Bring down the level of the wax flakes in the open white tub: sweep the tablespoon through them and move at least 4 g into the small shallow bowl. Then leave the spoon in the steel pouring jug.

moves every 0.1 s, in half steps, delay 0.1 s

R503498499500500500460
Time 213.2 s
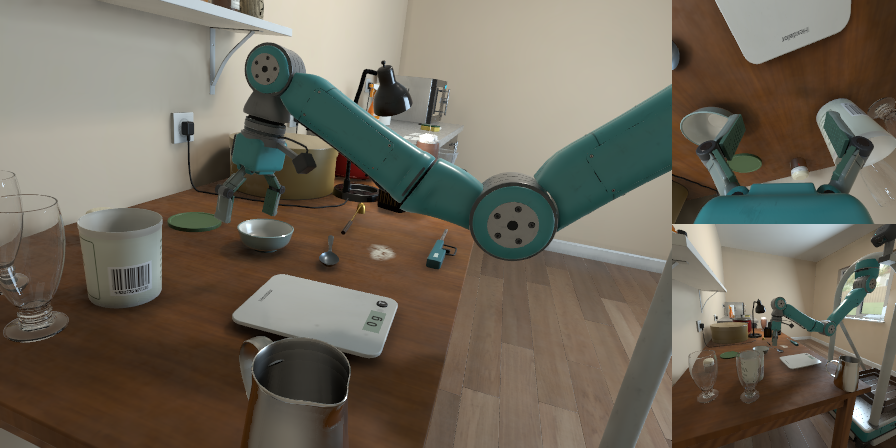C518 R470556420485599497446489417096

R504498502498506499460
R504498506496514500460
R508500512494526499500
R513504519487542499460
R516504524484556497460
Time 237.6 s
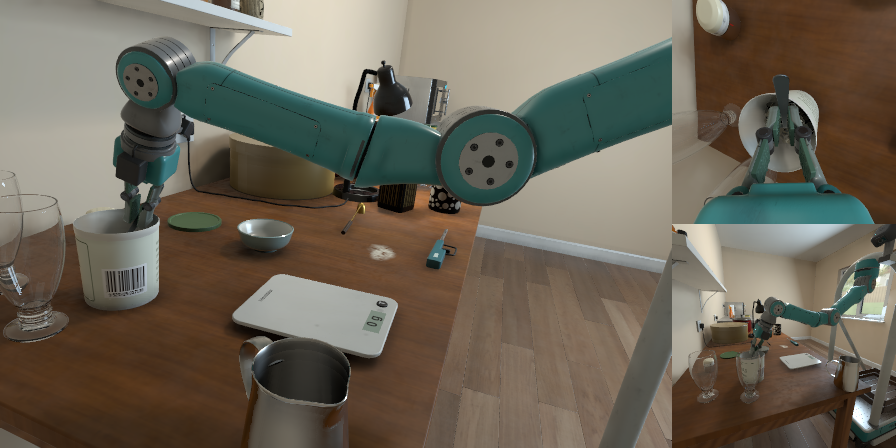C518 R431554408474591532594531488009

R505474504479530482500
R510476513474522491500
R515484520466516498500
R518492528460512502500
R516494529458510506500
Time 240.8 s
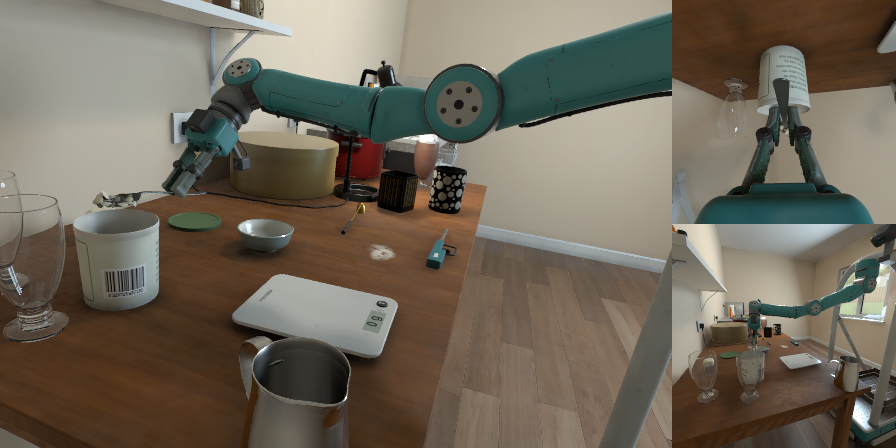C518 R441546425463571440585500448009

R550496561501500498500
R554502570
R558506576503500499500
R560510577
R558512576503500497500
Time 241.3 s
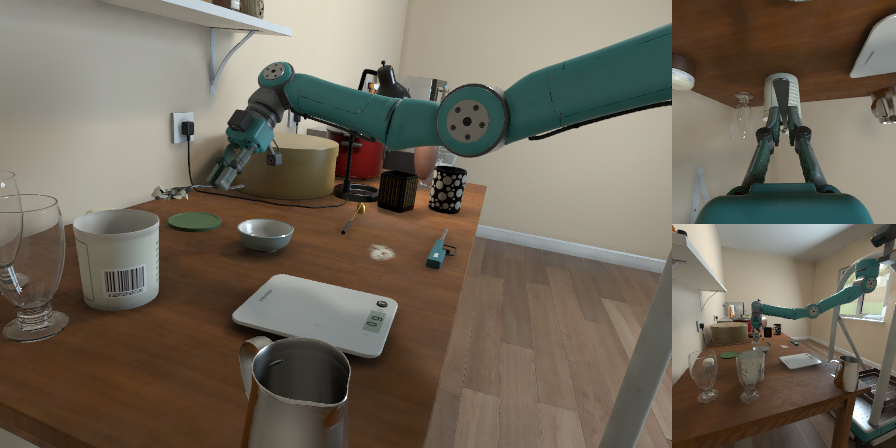C518 R455547444464572441585500448009

R558516576
R558518576503498497500
R556520575506500496500
R557520573509500495500
R557524573511500494500
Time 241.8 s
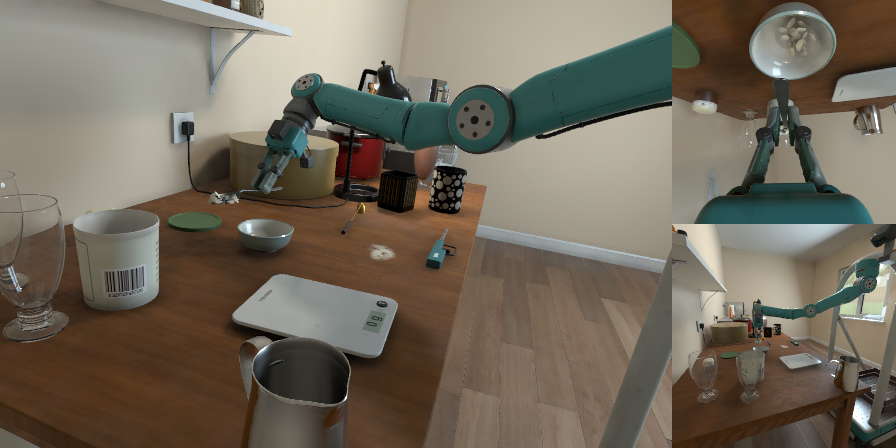C518 R472554468466576445585500448009

R555526573514500493500
R549524563517500492500
R539520550521500492500
R521510527529496498500
R505500509538492508500
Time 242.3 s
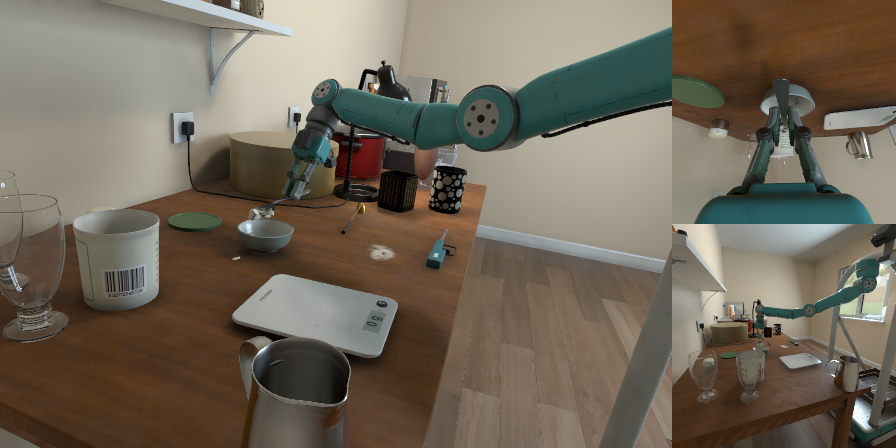C518 R483560483471586457586503448009

R495492496545486518500
R494488493548482525500
R495488491548476534500
R495490491547472538500
R494490493543470541500
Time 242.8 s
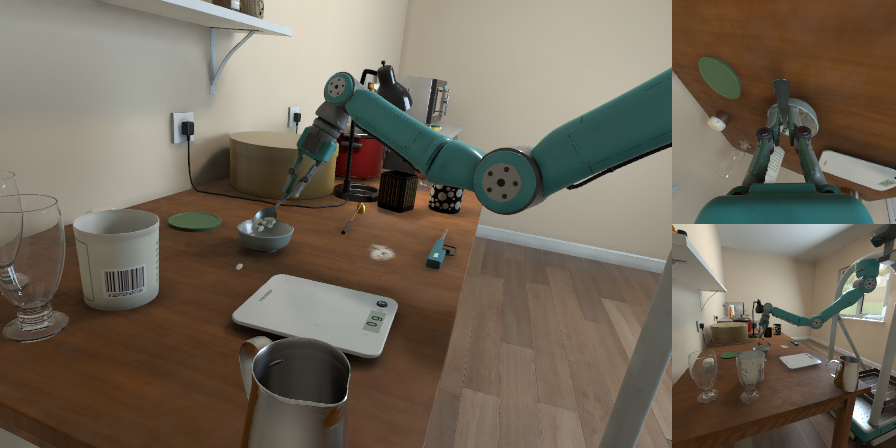C518 R483558483455589490587541473009

R496490494540466544500
R500492496537464545500
R502494496535464544500
R502494496534462546500
R502494496533460545500
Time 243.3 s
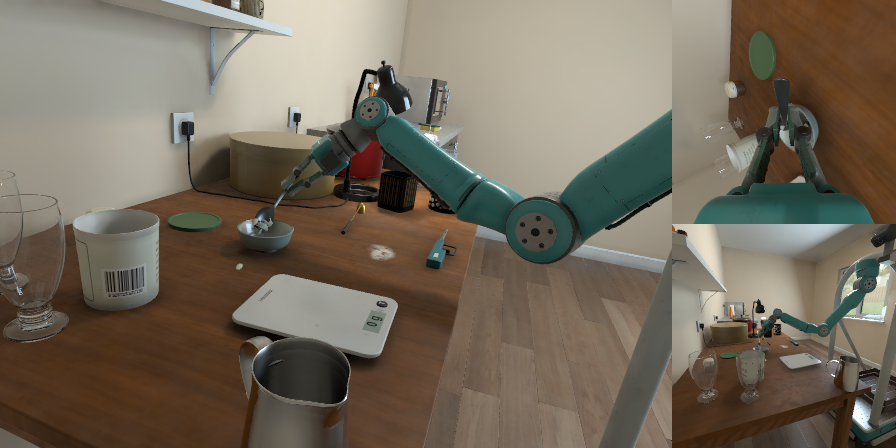C518 R482557482425566500564574521009

R503494497532460547500
R505496498530462546500
R505498498527464543500
R503496499524466539500
R504496500521470531500
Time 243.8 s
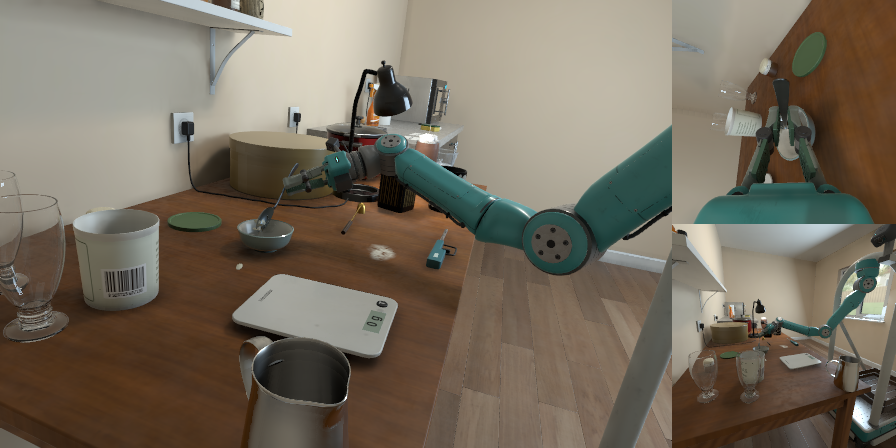C518 R482556481407532483516579560009

R505498498516476524500
R503498497510486517500
R503496499507492510500
R502496501503496503500
hold
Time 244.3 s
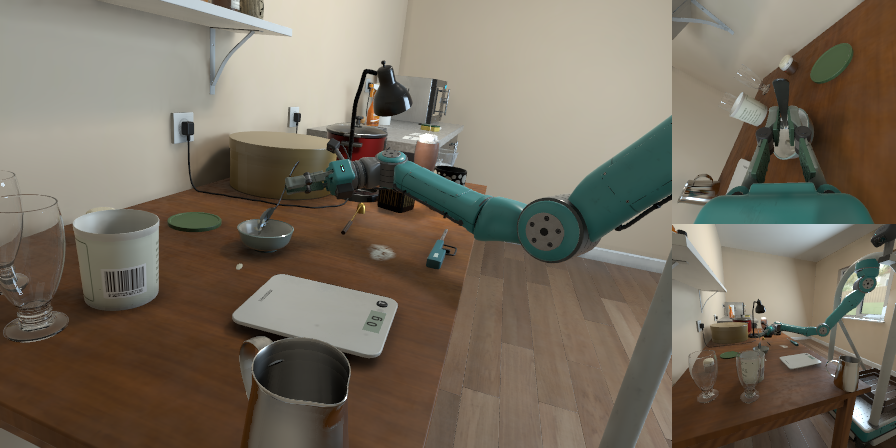C518 R483556481406519471493572569009

R501494498497502497500
R502492496492506492500
R502488496484510486500
R502484496477514479500
R502482495466518472500
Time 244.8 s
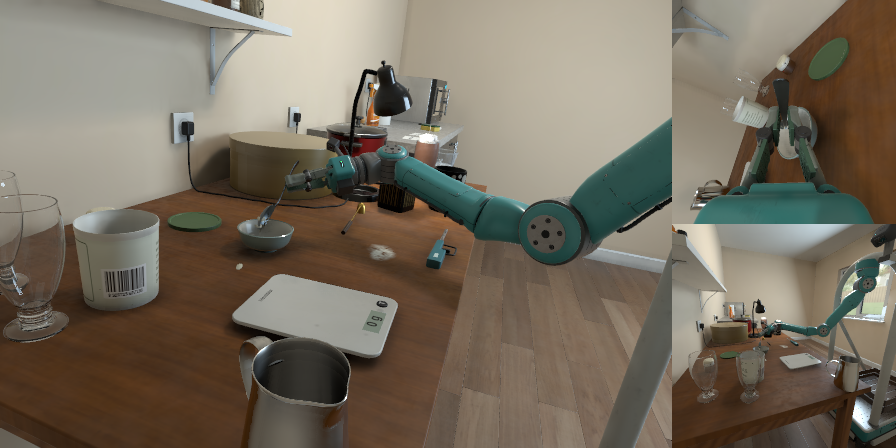C518 R483554481407526475506580560009

R504486491457520468500
R507492488450524465500
R508496486444526462500
R507500488446528463500
R509502491454528466500
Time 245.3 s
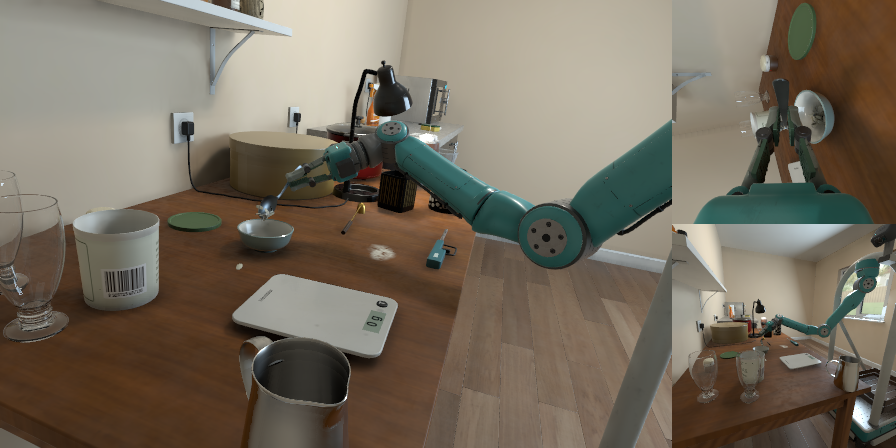C518 R484553479412543479540590517009

R510500493462524472500
R509500495469518480500
R506498496480514487500
R503498497489508491500
R501498498495504496500
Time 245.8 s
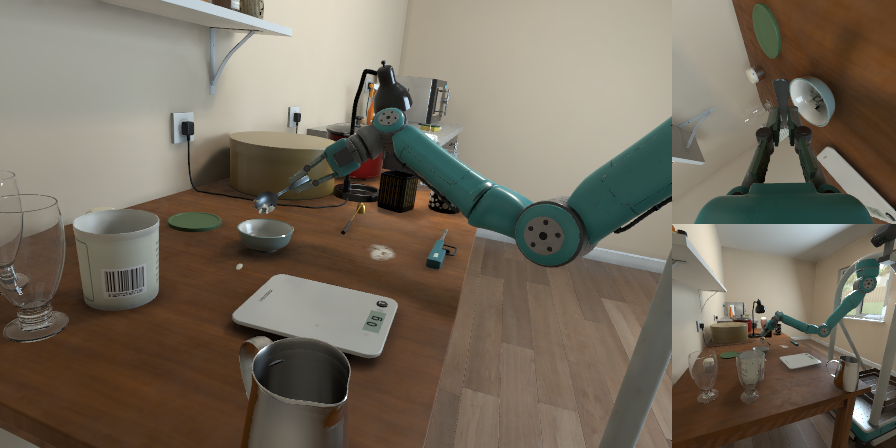C518 R486554477419555480558579482009

hold
hold
R503496499
hold
hold
hold
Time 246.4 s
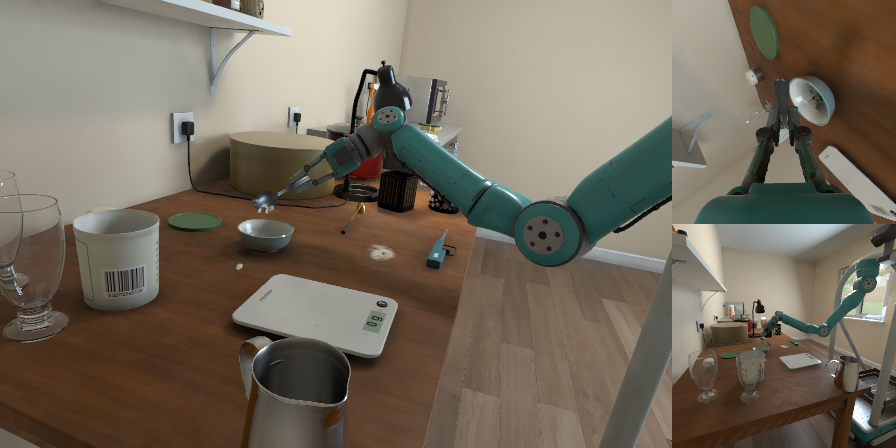C518 R486554477419556481559579481009

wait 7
R497498488
R489500475503498499500
R481502459508498497500
R476500446511498496500
R468502423513496495500
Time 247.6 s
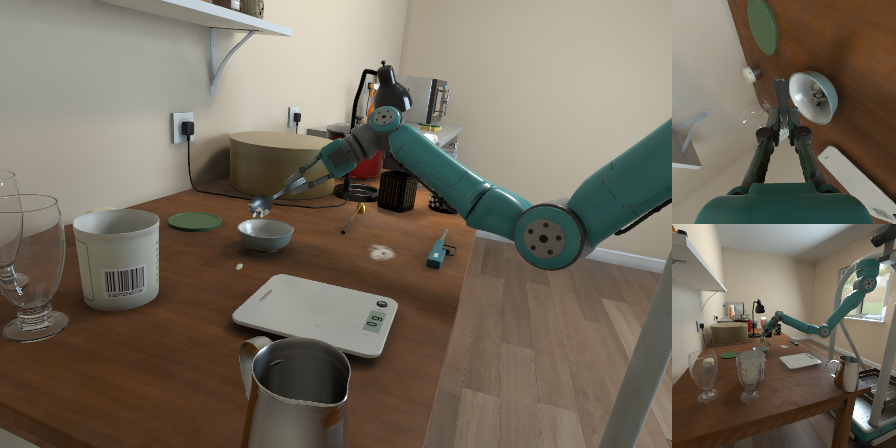C518 R483554472420557482560579484009

R463500405516496494500
R462496394519496497500
R465494386521496498500
R471490382521496498500
R476486380522496501500
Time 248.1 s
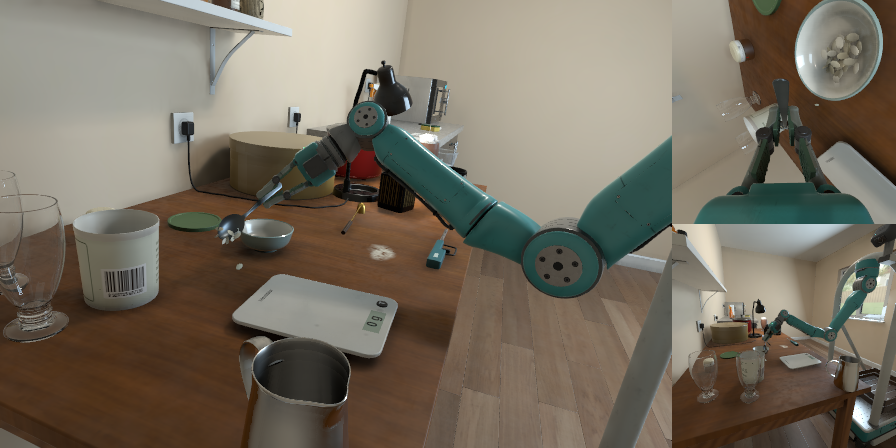C518 R472555443424564490564577501009

R483484381520496504500
R490480380520496504500
R498476381521496507500
R506472382521496507500
R514470384518496508500
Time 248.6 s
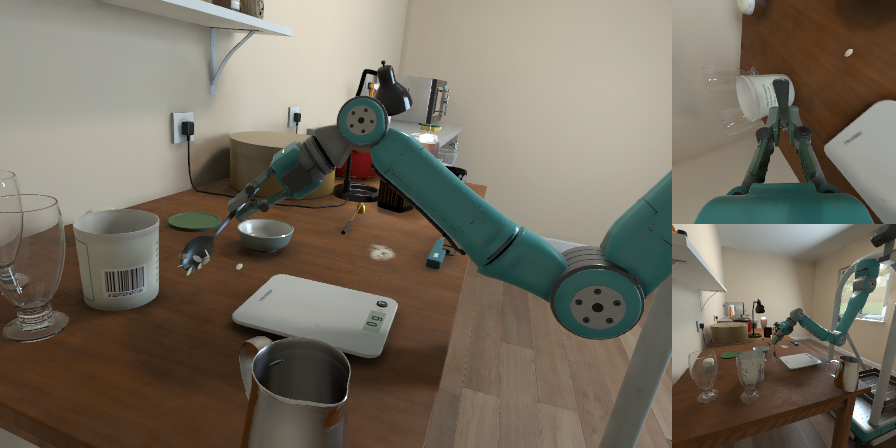C518 R469550410421562501561577519009

R520468384517496510500
R528466386517496512500
R536464389517496512500
R545462393516496514500
R552462396516496514500
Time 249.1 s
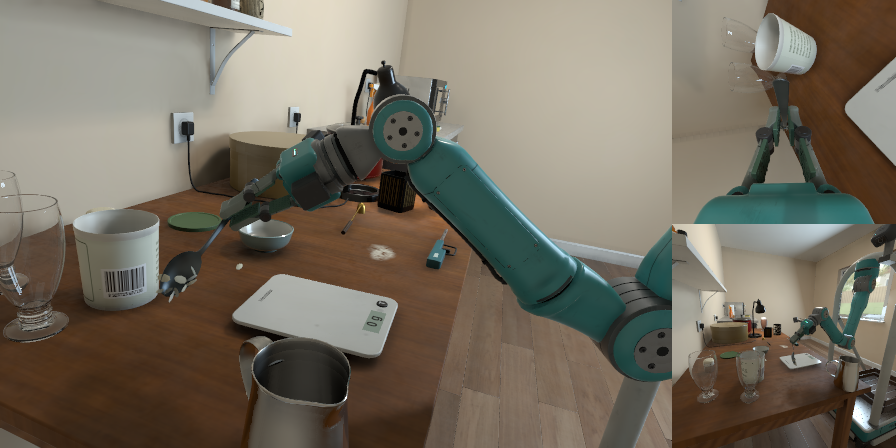C518 R475542381416554508554578533009

R559462401516496514500
R566462405515494515500
R574460410513494515500
R580460417513496515500
R582464427511496514500
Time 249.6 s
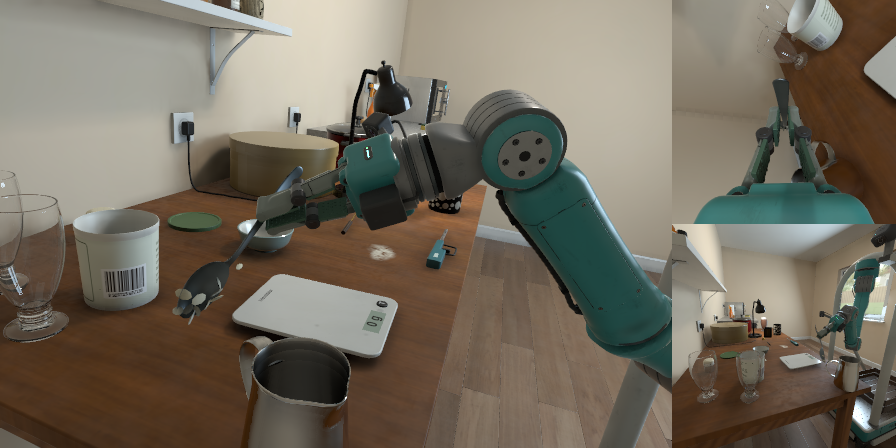C518 R492531353410541512541578547009

R583468436511494514500
R573476449510494511500
R560486463510496507500
R539498476508498501500
R521506487
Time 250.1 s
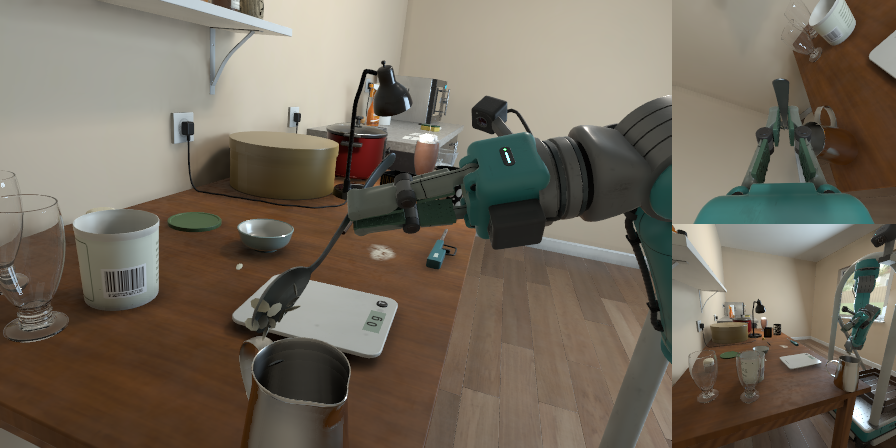C518 R512524337405530512531576557009

R509506495503500499500
hold
hold
hold
hold
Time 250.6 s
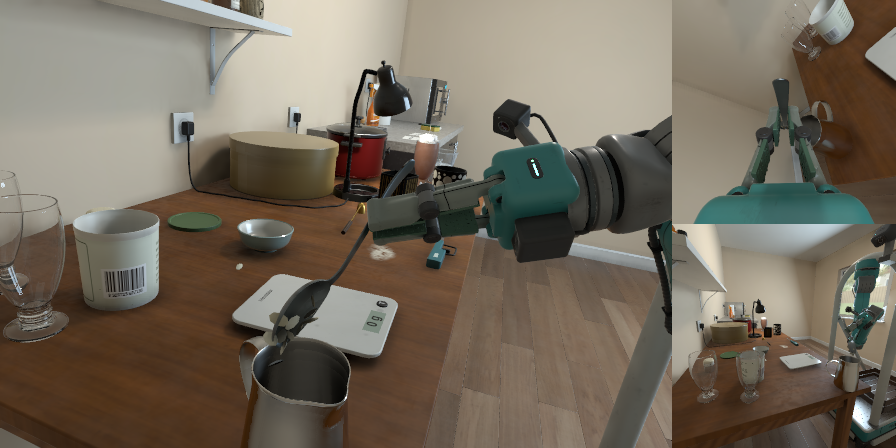C518 R515525335405530513531575559009

hold
R502498501
hold
R502498501
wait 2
R500494500502502495500
R500488500506504487500
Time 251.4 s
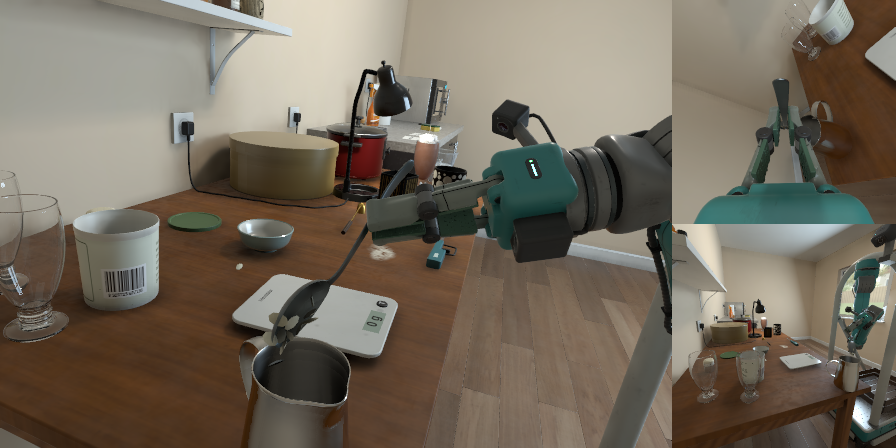C518 R515525335406531513532574559009

R497482497512506477500
R492482492517510466500
R485496485522512460500
R480514480525512458500
R480536480518508469500
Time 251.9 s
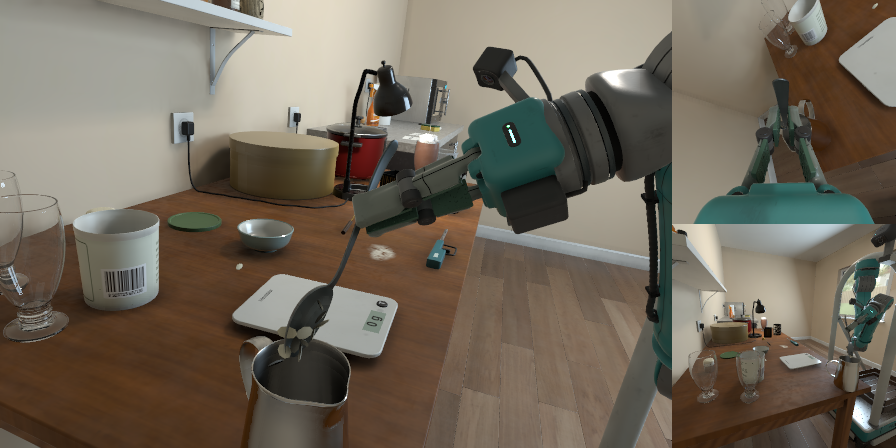C518 R512524333419552527555552565009

R484552482511504481500
R486556487508502486500
R485554489507502488500
R484552493507502488500
R480548496507504488500
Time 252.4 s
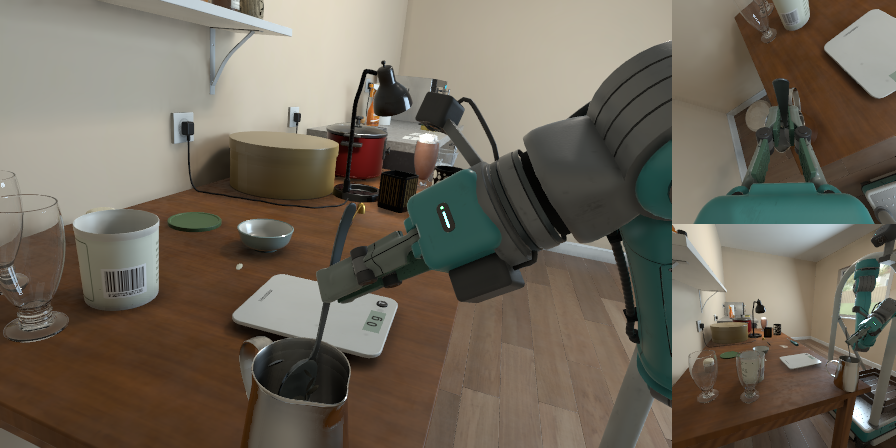C518 R506539329431563536566533568009

R481540498507504488500
R485532500507504490500
R488524501503504493500
R490518502502504495500
R493514501502502495500
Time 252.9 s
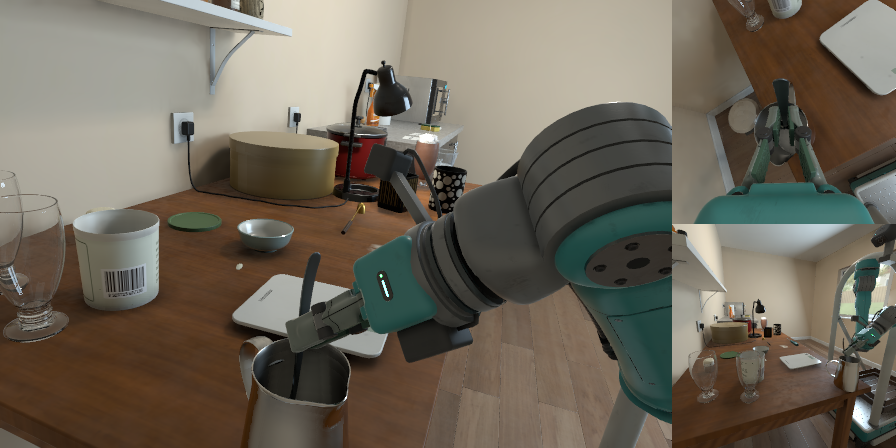C518 R501550329440567543572522566009

R496510500503502497500
hold
R500498500500500500500
hold
hold
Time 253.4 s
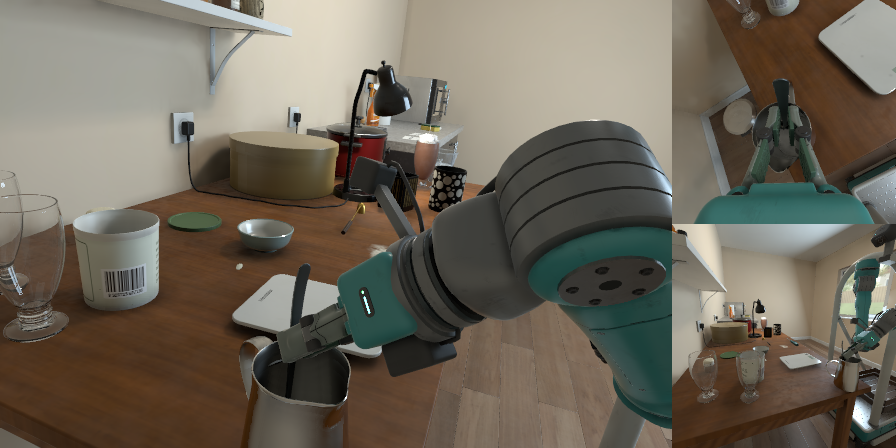C518 R500551329441567545573520566009

hold
hold
hold
hold
hold
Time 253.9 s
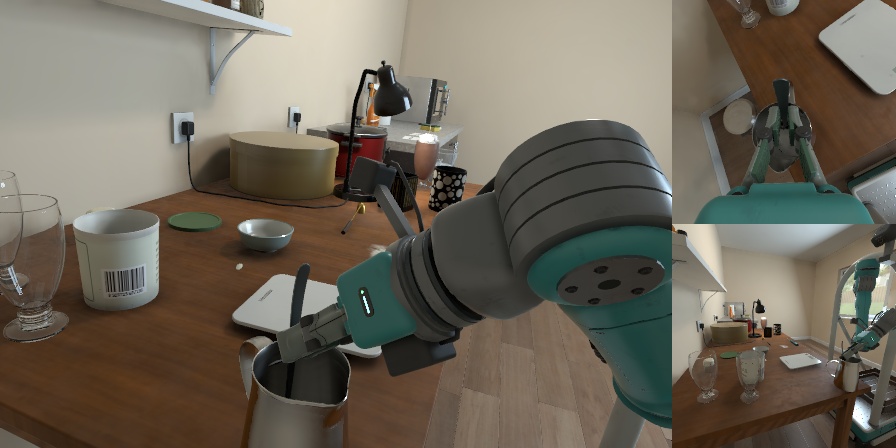C518 R500551329441567544573520566009

R502498501500500500515
hold
hold
hold
hold
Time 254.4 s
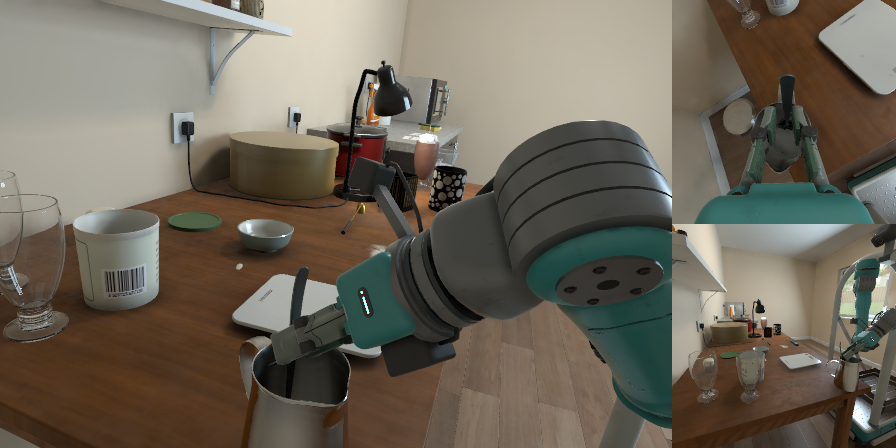C518 R500551329441567545573520566024

hold
R504494500
R508488497
R513480490
R519468487
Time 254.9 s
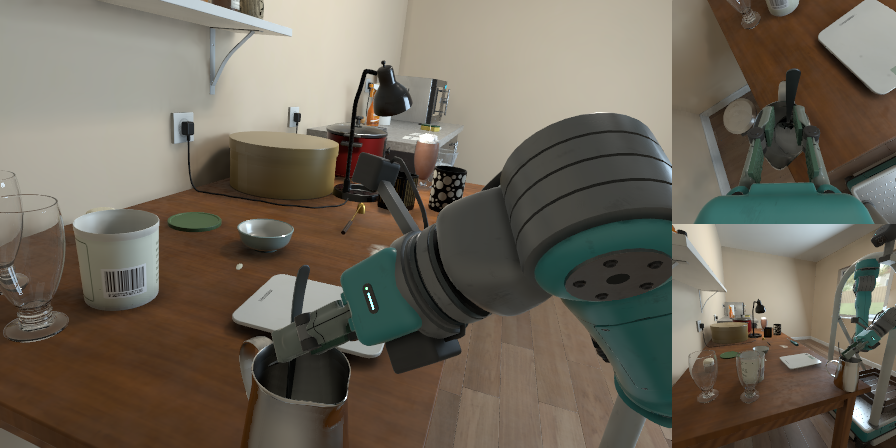C518 R501550328441567544573520566024

R527456483
R533444480501498503500
R540436478500498504500
R545432483500498504500
R544432489499496506500
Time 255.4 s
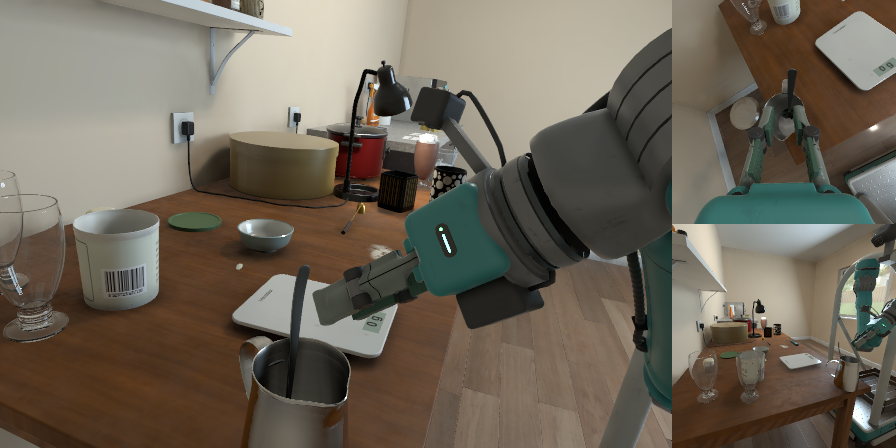C518 R511534322438566543571522567024

R546436494499494506500
R545442498501496507500
R538452499501498507500
R528464501500498504500
R521476503498498504500
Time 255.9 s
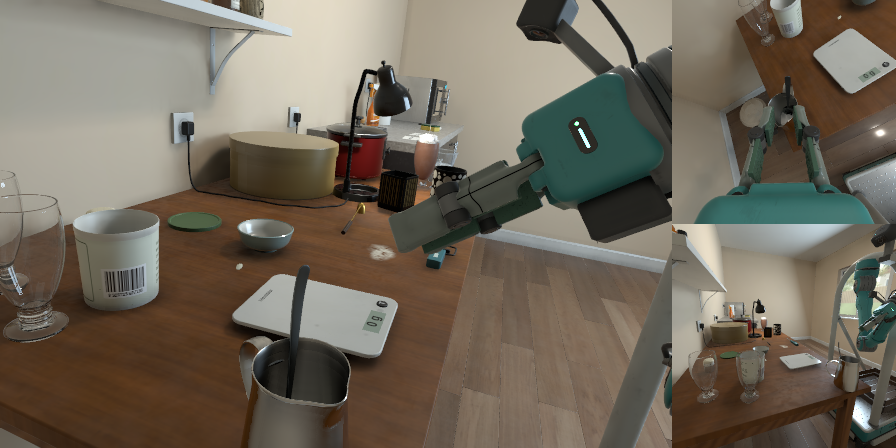C518 R520521321433562541567526570024

R514486502
hold
R502496501
hold
hold
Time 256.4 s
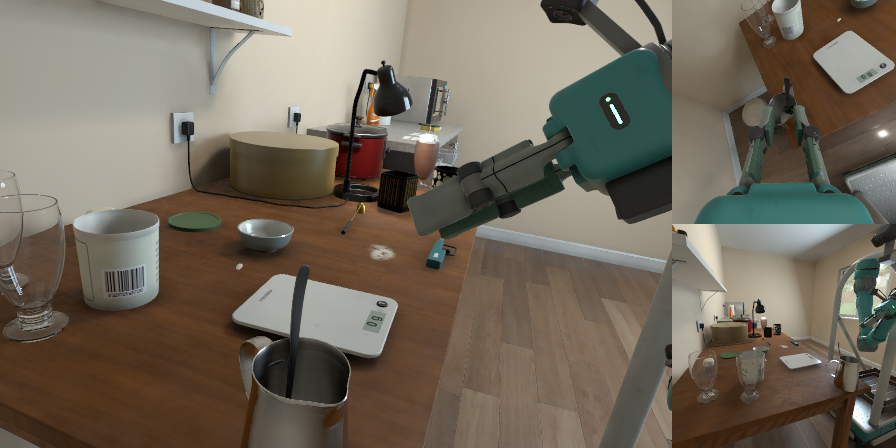C518 R522519321432562540566527570024

hold
hold
hold
hold
hold
hold
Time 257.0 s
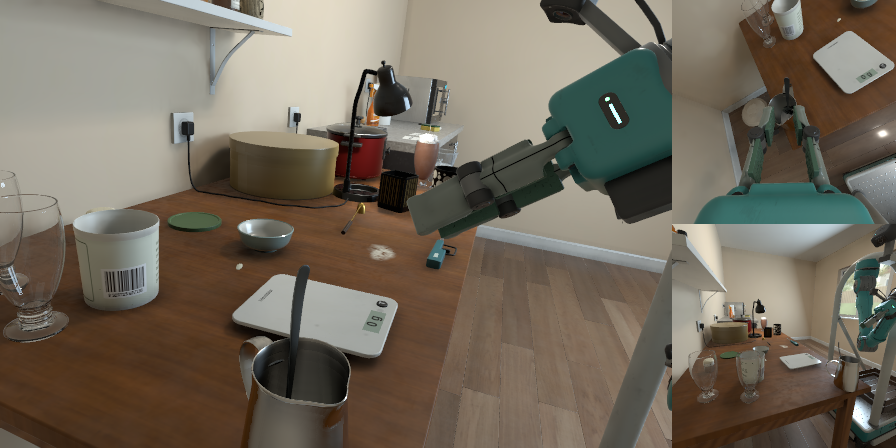C518 R522519321432562540566527570024

hold
hold
hold
hold
hold
hold
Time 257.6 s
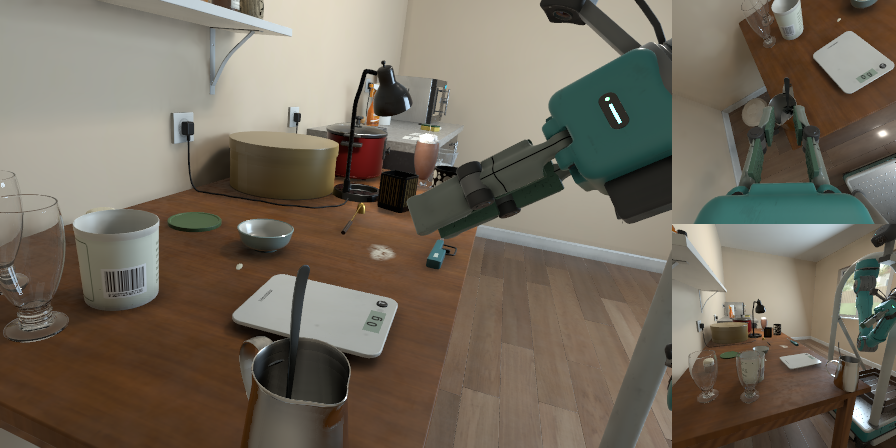C518 R522519321432562540566527570024

hold
hold
hold
hold
hold
hold
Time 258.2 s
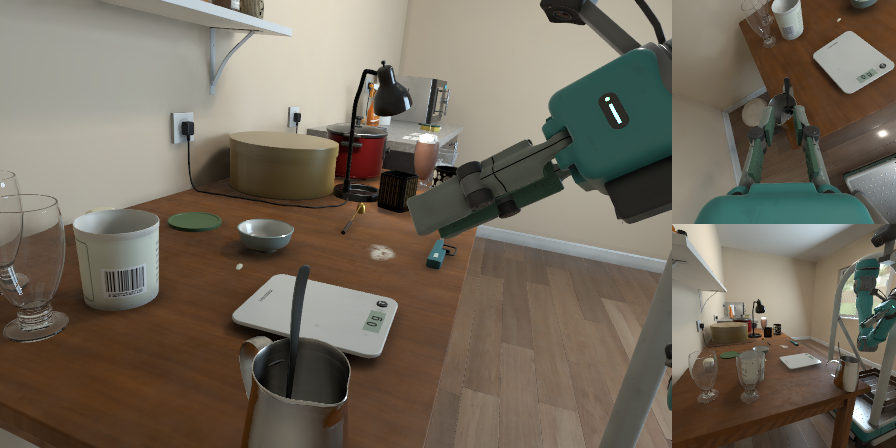C518 R522519321432562540566527570024

done
